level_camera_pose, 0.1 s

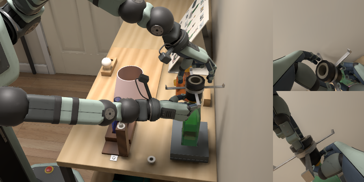R 135 558 623, 66 20 73, 74 1 -67, 14, tips 13 21 104, 13 58 105, 5 38 53, -8 36 47. L 139 489 629, 1 100 -1, -100 1 -5, 67, tips 13 1 104, 20 -79 105, 5 -79 105, -9 -34 55. Base. Camera 1545, -3 64 77, 100 5 0
R534639406566520573574501433014t500500500i500500500m500500500r500500500 L535622407501600499400501495067t500500500i500500500m500500500r500500500 B500500500

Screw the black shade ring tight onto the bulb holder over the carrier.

R534640406566521573574501433000t504539480i508461478r500499501 L535623407500600500414500449068
